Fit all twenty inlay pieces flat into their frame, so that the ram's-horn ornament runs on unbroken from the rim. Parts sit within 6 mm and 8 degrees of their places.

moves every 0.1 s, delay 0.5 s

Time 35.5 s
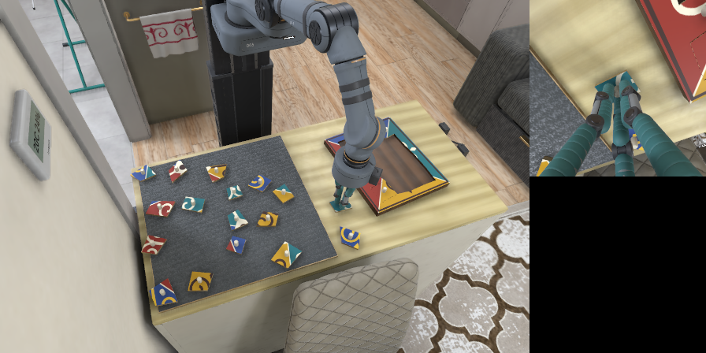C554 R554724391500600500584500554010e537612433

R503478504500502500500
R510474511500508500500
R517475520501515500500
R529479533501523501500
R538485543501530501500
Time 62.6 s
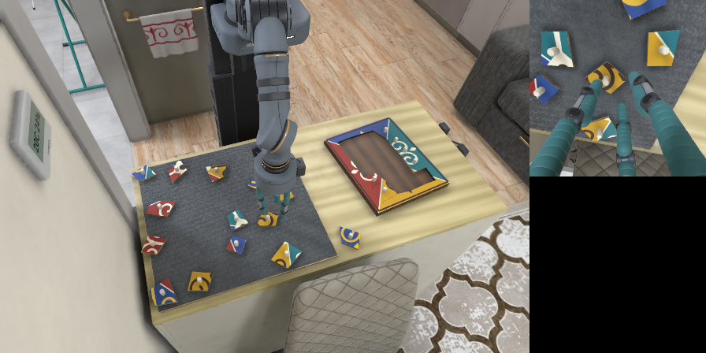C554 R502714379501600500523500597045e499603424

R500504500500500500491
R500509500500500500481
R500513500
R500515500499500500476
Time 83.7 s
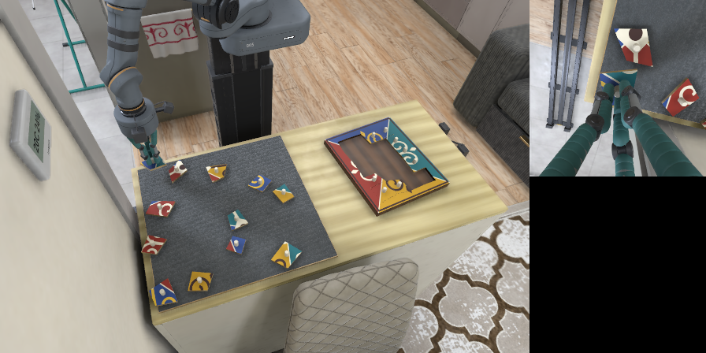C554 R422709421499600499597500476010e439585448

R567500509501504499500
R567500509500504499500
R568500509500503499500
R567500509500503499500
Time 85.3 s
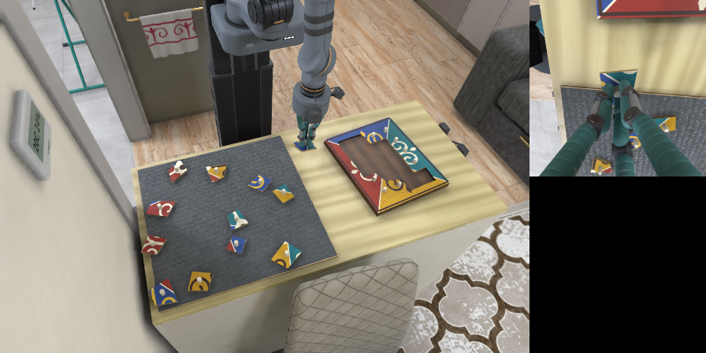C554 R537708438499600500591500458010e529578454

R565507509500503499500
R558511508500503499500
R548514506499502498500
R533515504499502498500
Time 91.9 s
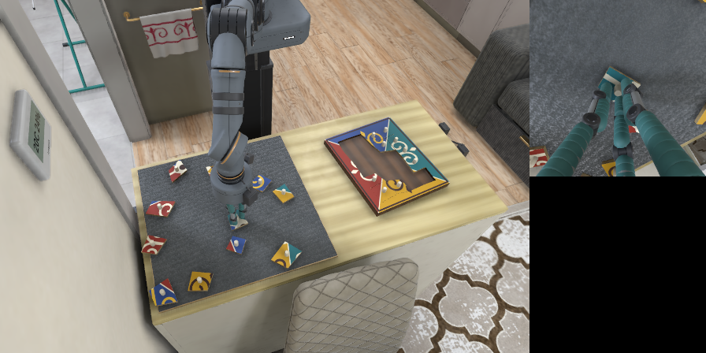C554 R478721378500600500595500531017e482608422

hold
hold
hold
hold
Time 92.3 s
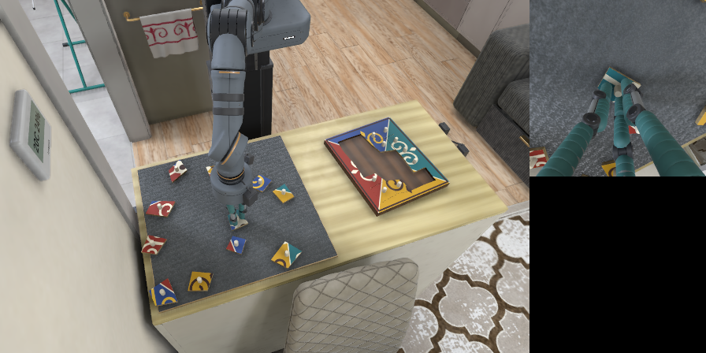C554 R478721378500600500595500531014e482608422

hold
R500498500
R500494500
R501487501500501500500
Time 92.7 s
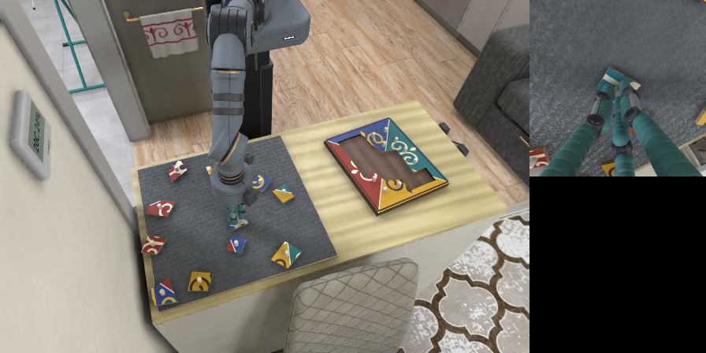C554 R478721378500600500595500531010e482608422

R504481502500502500500
R513477506500505500500
R524478511500509500500
R538482518500515500500
R550488524501520500500
R558494527501523500500
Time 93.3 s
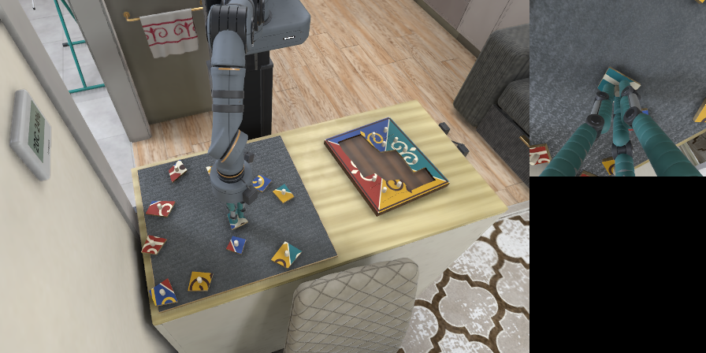C554 R478717378500600499595501530010e482604423

R561498528501525500500
R561500528501525500500
R561500529500525499500
R561500529500525499500
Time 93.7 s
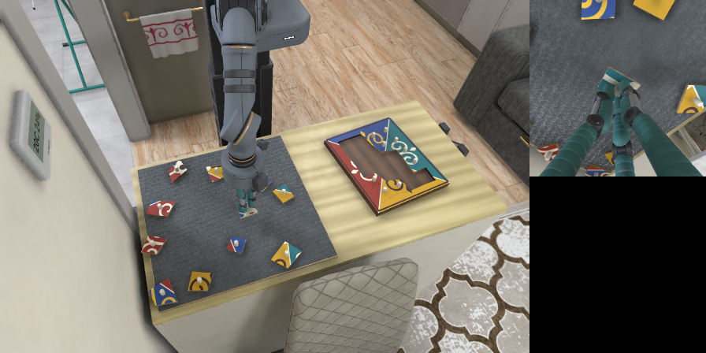C554 R491709384500600499599500513010e493594429

R561500529500526499500
R561500528500525500500
R561500528501525500500
R561500529501525499500
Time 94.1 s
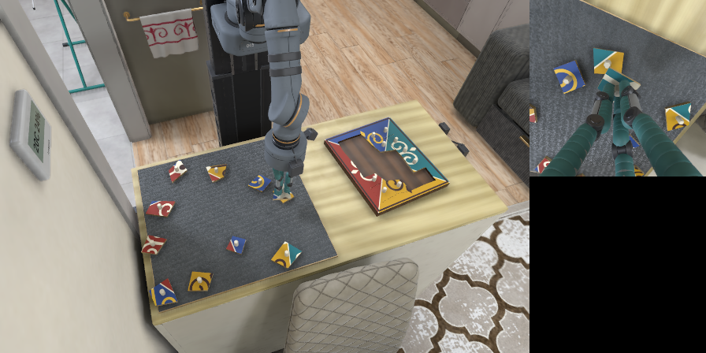C554 R517708396499600500597501477010e512590435

R561500529500525499500
R562500528500525500500
R562501528500525500500
R561504528500525499500
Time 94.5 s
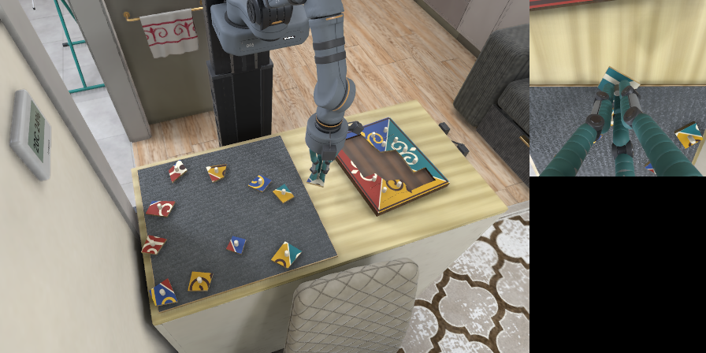C554 R543708408499600499582500443010e531589444

R560507528500525499500
R553511525500522499500
R544514521500518500500
R529515513500513499500
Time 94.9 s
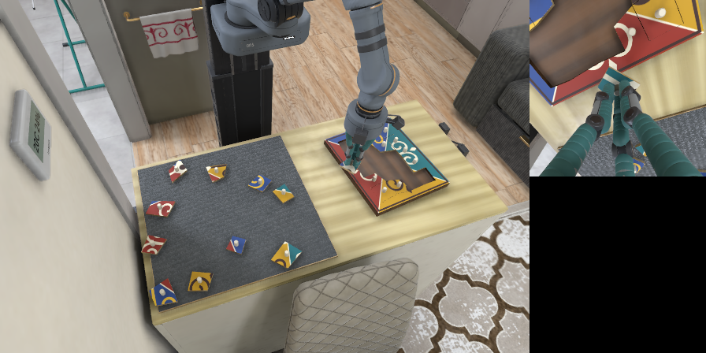C554 R569708421499600500556501417010e549591454

R516513507499507499500
R506509502
R502504500500501499500
hold
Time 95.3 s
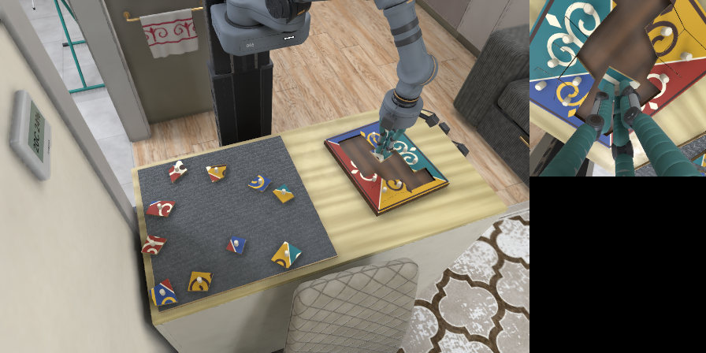C554 R594712432499600500525500403010e564599462

R499501500
hold
R500500500
hold
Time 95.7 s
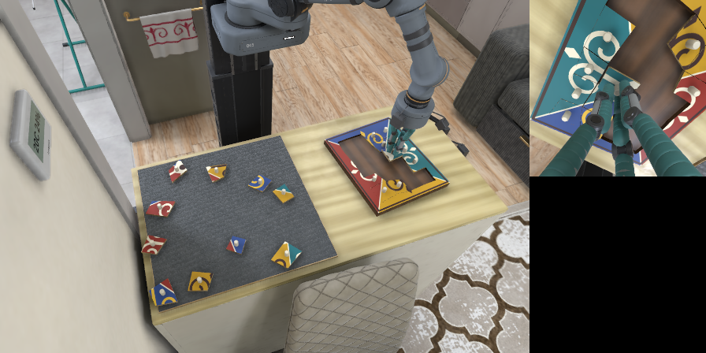C554 R600717435500600500516500401010e568603464

R500502500500499501500
R499504501
R499505501
R500505501
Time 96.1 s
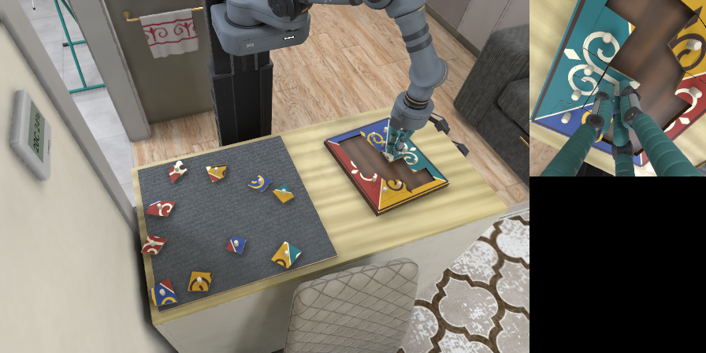C554 R600717435500600500516500401010e568603463

R500505501
R500506501
R500505500
R500500500
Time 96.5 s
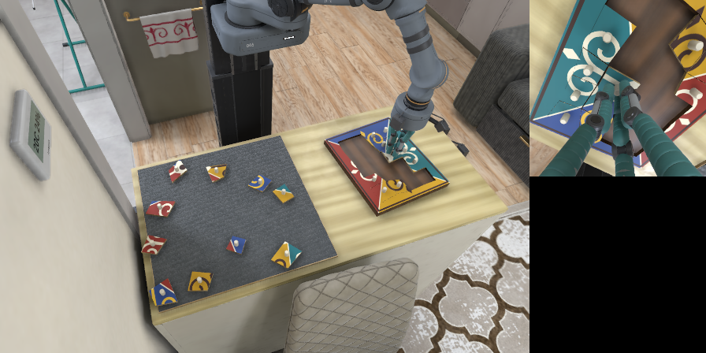C554 R600718435499600500516500401010e568604463

hold
hold
hold
hold
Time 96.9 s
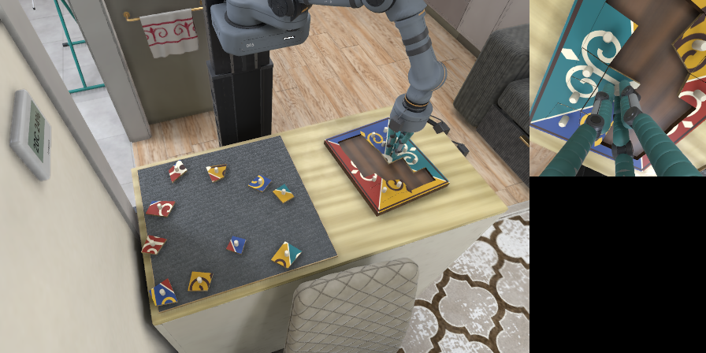C554 R600720435499600500516500401010e569605463

hold
hold
R500501500
R500502500
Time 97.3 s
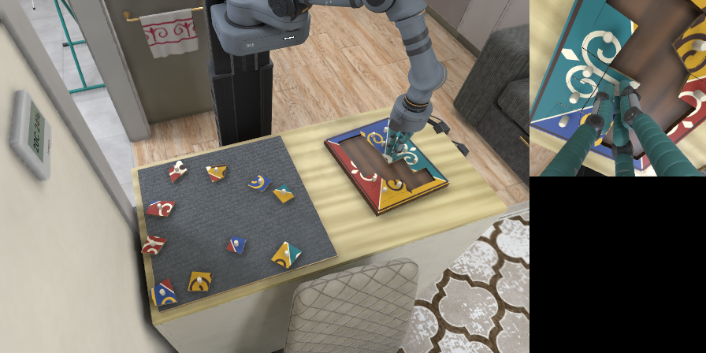C554 R600720435499600500516500401010e569605463

R500503500
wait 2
R500497500
R500492500
R500492500
R500496500
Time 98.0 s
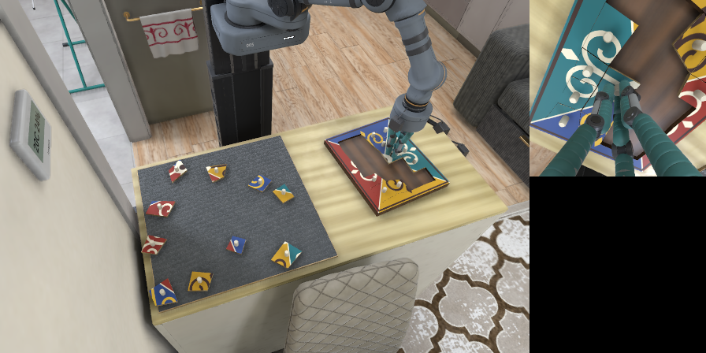C554 R600720435499600500516500401010e569605463

hold
hold
hold
R500501499
R500502499500500499500
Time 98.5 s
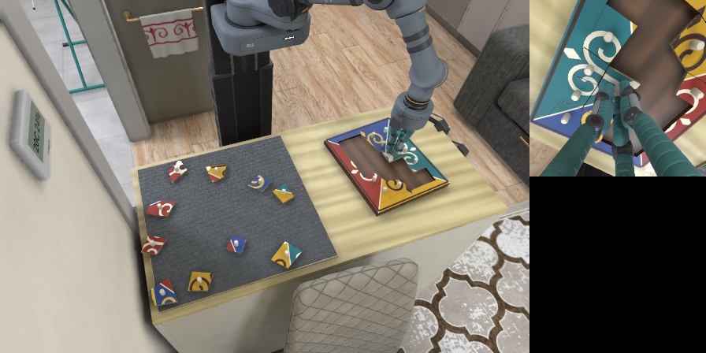C554 R600717436499600500516500401010e568603464

R500504499
R500506500
R500506500
R501505501
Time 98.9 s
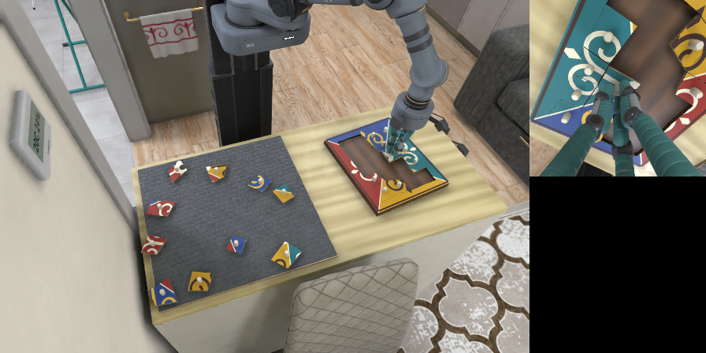C554 R600717435499600500516500401010e568603464

R500504501
hold
R501501500
hold
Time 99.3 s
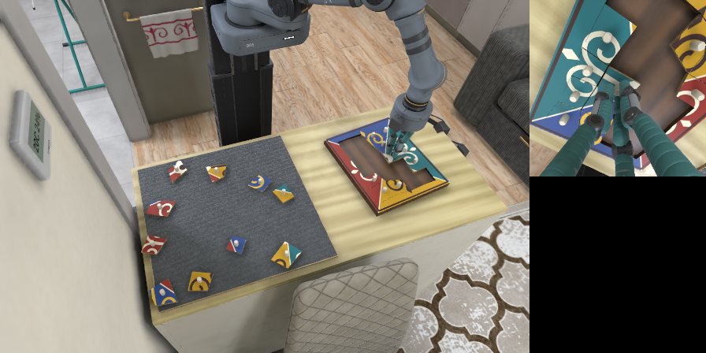C554 R600720435500600500516500401010e568605463

hold
hold
hold
hold
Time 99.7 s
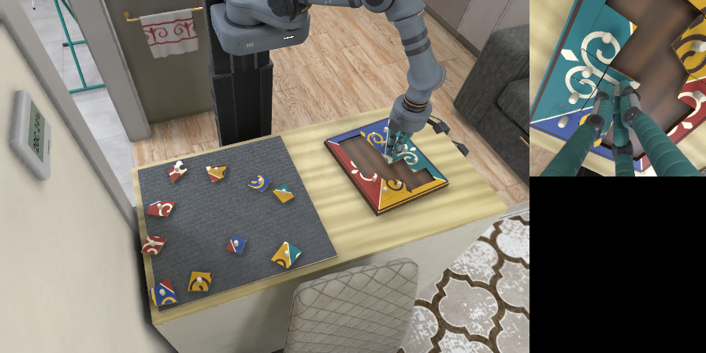C554 R600720435500600500516500401010e568605463

hold
R499501501
R499503501
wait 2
R500497501
R500492501
R500492500
hold
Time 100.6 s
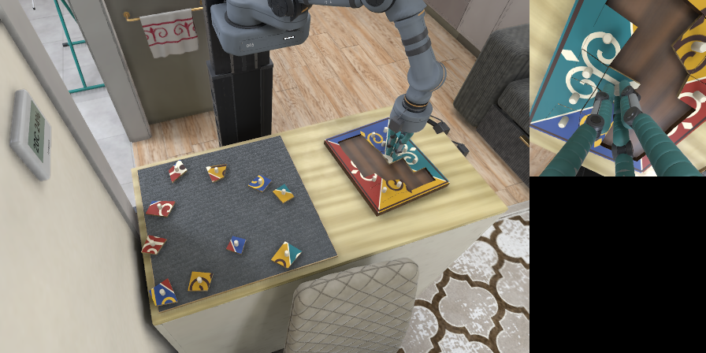C554 R600720435500600500517500401010e568605463

hold
hold
hold
hold
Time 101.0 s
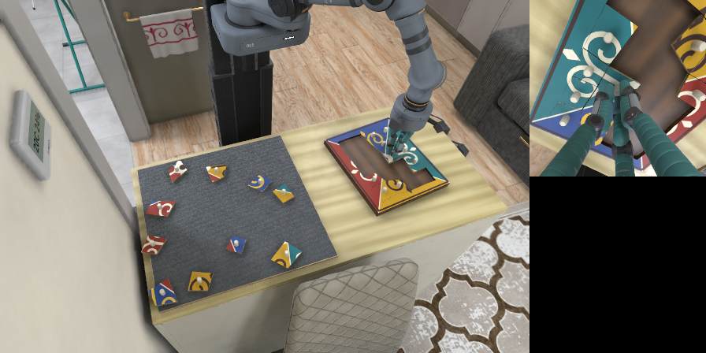C554 R600718435500600500516500401010e568603464

R500501500
R500502499
R500504499
R500505500
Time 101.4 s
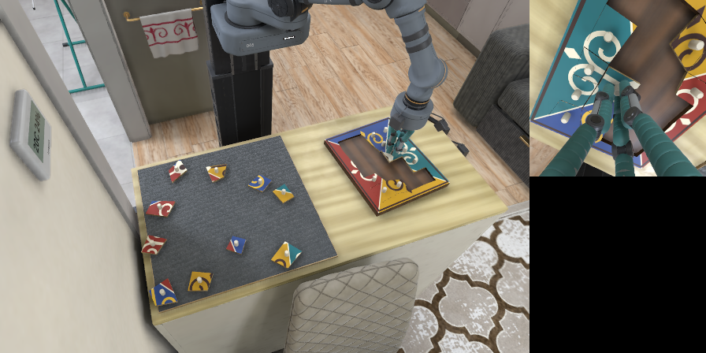C554 R600718435500600500516500401010e568603464

R500506501
R501505501
R500504501
hold
R501501500
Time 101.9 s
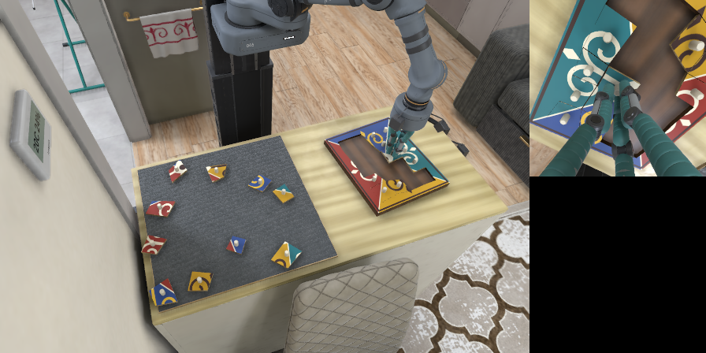C554 R600719435500600500516500401010e568604463

hold
hold
hold
hold
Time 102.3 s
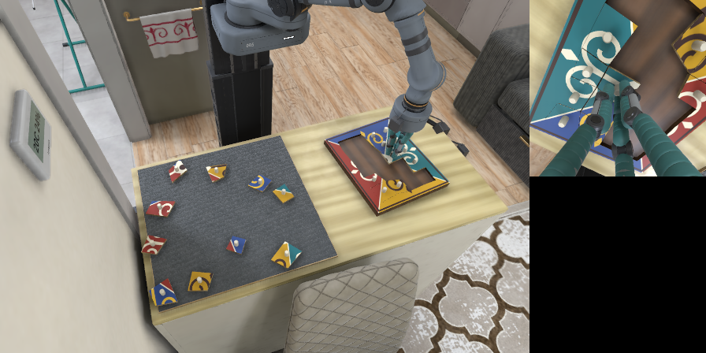C554 R600720435500600500516500401010e568605463

hold
hold
hold
R499503501
R499503501500500501500
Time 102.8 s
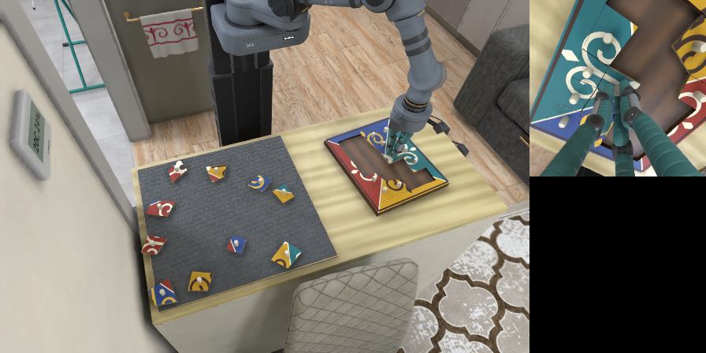C554 R600720435500600500516500401010e568605463

hold
hold
R499497501
R499492501
R500492500
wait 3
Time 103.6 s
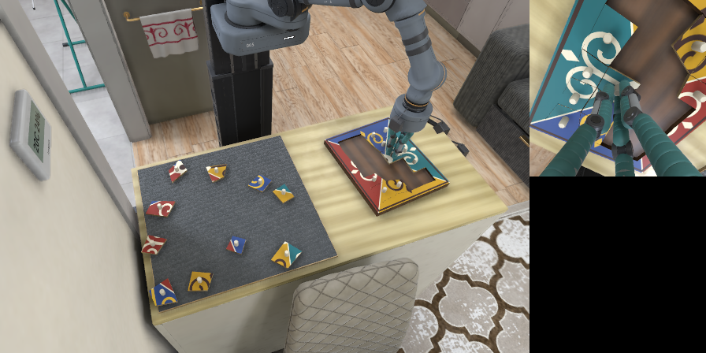C554 R600720435500600500516500401010e568605463

hold
hold
R500501499
R500502499500500499500
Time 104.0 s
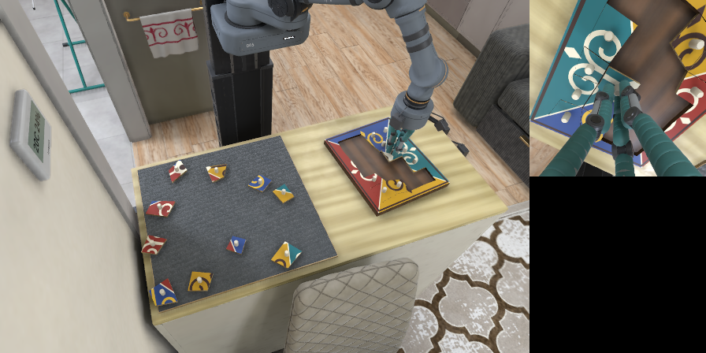C554 R600717436499600500516500401010e568603464

R500504499
R500505500
R501506500
R501506501
R500504501
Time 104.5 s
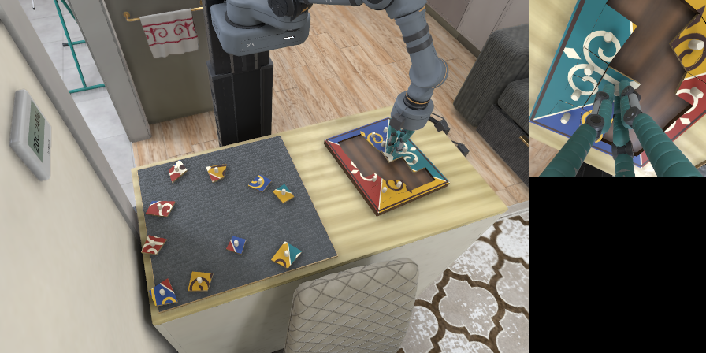C554 R600718435500600500516500401010e568604463

R500504501
hold
R500501500
hold
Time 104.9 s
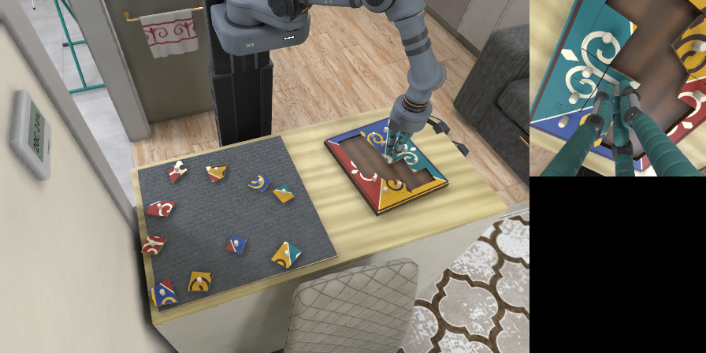C554 R600720435500600500516500401010e568605463

hold
hold
hold
hold
hold
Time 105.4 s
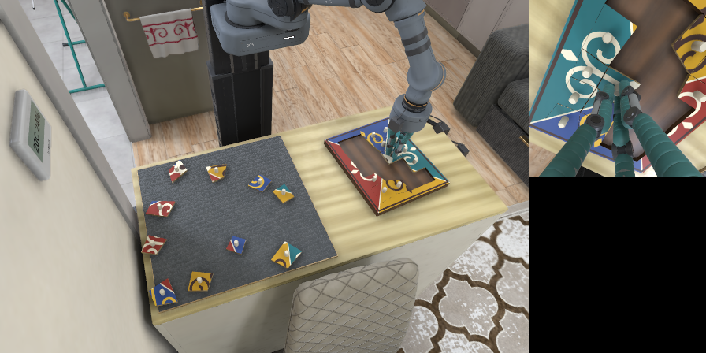C554 R600720435500600500516500401010e568605463

R500502501
R500503501
hold
hold
R500497500
R500492501
R500492500
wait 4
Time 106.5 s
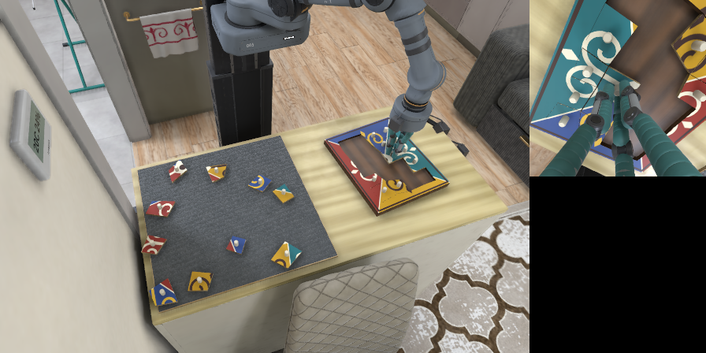C554 R600718435500600500516500401010e568604463

hold
R500500500500501500500
R501500499
R501501499
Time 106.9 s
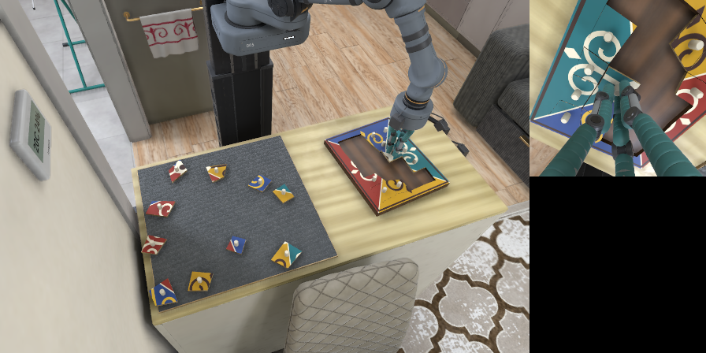C554 R600718435500600500516500401010e568603464

R500503500
R500505501
R500506501
R501505500
R500503500
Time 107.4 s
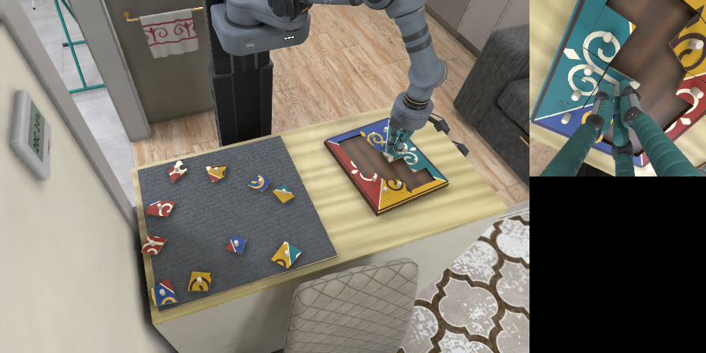C554 R600718435500600500516500401010e568603463

hold
hold
R500502500500500501510
R500502500500500501508
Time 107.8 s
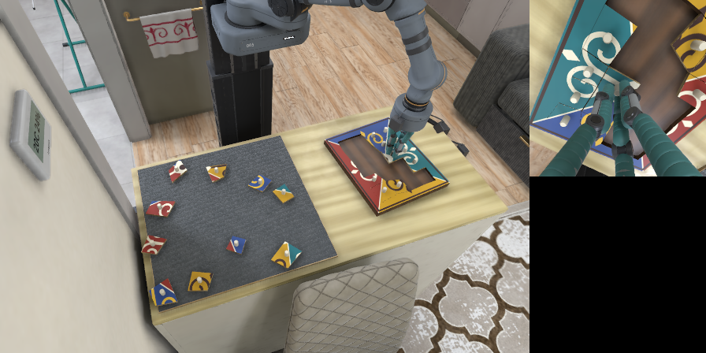C554 R600720435500600500516500401010e568605463

hold
R500500500
R499499500500500500506
R500497500
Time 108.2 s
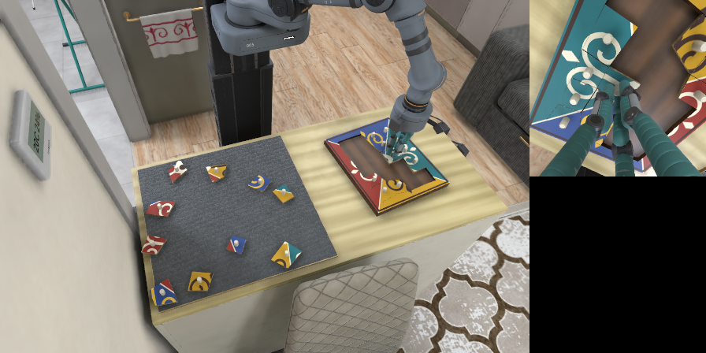C554 R600720435500600500516500401012e569605463

R500495500500500500512
R499490499
R496485497500500500515
R488483489499500499500
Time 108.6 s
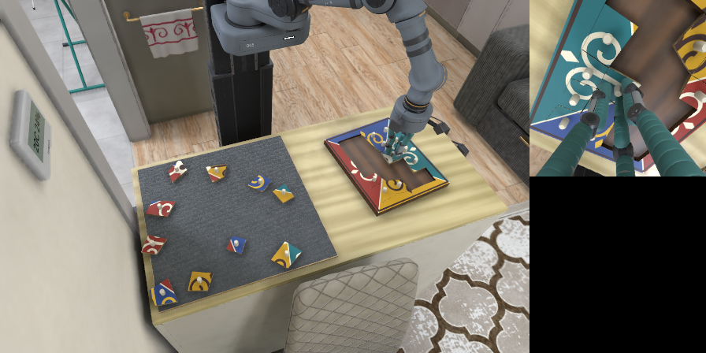C554 R600720435499600500516500401021e569605463

R479484480499499499500
R467487468499499500500
R457491459498498500500
R451496454498498499500
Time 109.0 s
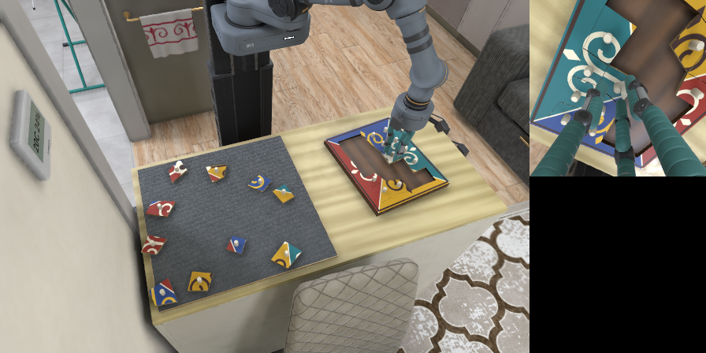C554 R600716435499600500516500401034e567602464

R449499453497497499500
R449500451497497500500
R449500451497498500500
R449500451497498499500
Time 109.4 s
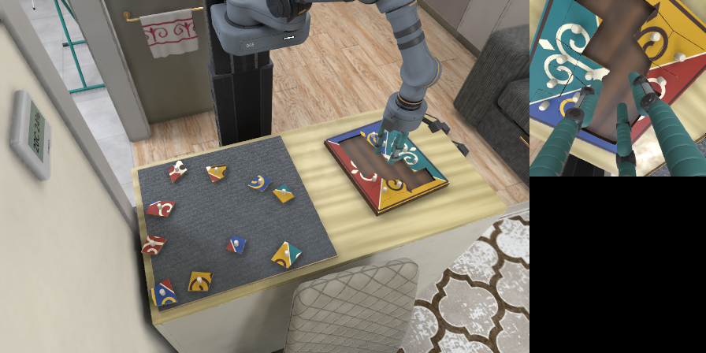C554 R586710422500600497518497402044e557597457

R449500451497498499500
R448500451497498500500
R449500451496497500500
R450502452496497499500
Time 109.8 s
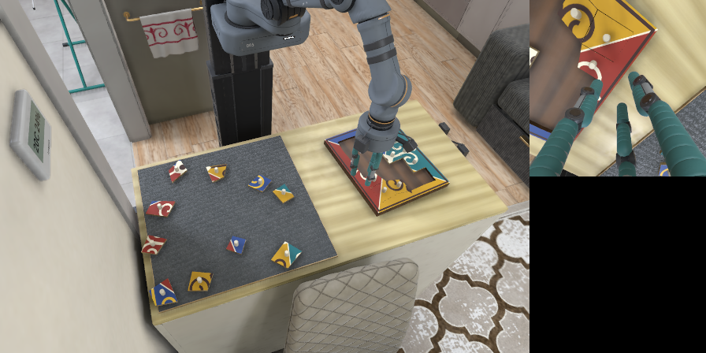C554 R565710401502600493521493403044e542597445

R450504452497498499500
R449506452497498500500
R452507454496498500500
R461507462497498499500
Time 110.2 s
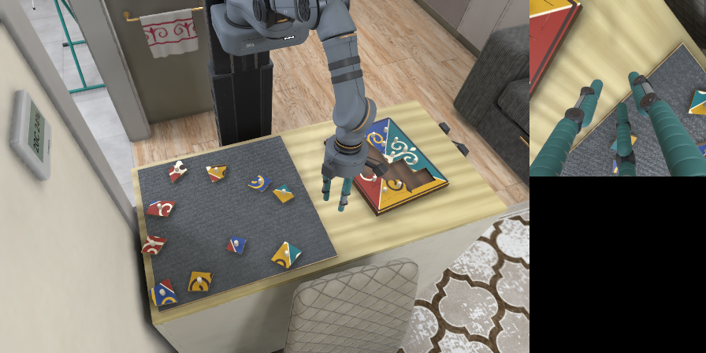C554 R543710380503599489525489404044e526601433

R471506472497498499500
R483504482
R493501490
R499500496
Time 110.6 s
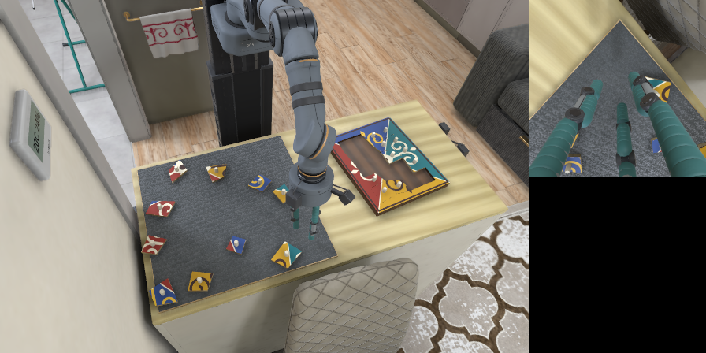C554 R521713360504599486528485405044e510613423

hold
hold
R500501500500500500492
R500504500
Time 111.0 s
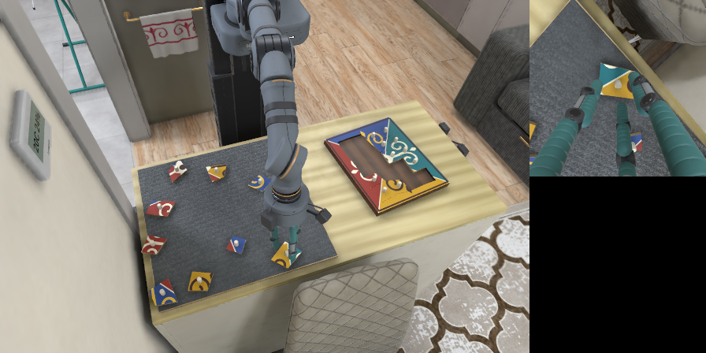C554 R512714352505599484530483406044e503623419

R500508500500500500482
R500512499
R500514499499500500485
R500512500
R501508500
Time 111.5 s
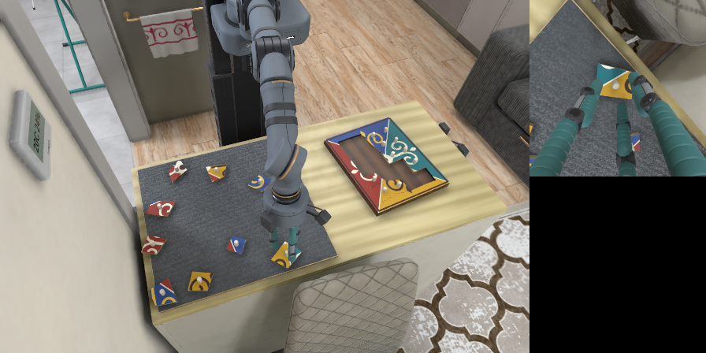C554 R512715352505599484530483406042e503623419

hold
hold
hold
R499500501500500500483
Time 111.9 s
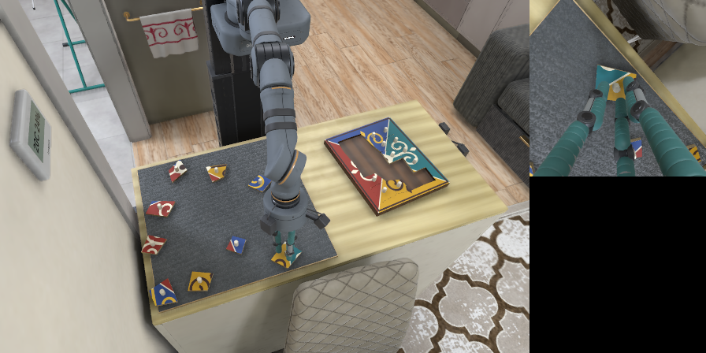C554 R512720351505598483530482406019e503627419

hold
R500500500
hold
hold
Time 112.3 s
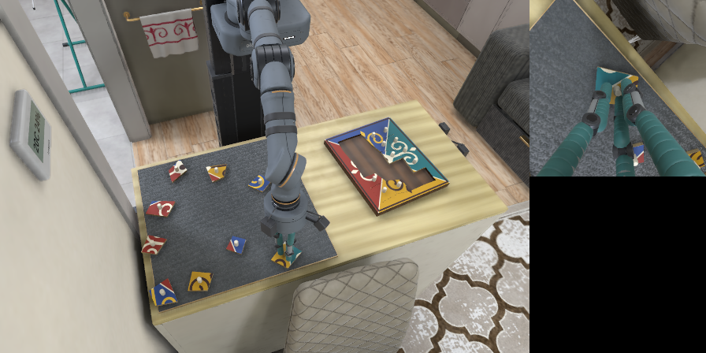C554 R512721351505598483530482406017e503627419

hold
hold
hold
R500498499
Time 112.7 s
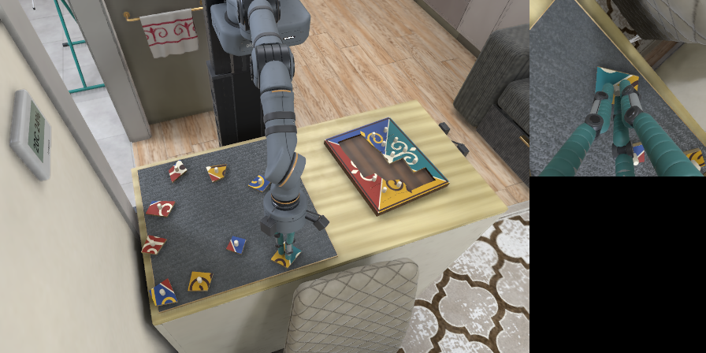C554 R512721352505598483530482406011e503627419

R500495499
R501488501
R503481503501499500500
R511477509501496501500
R520478516501493501500
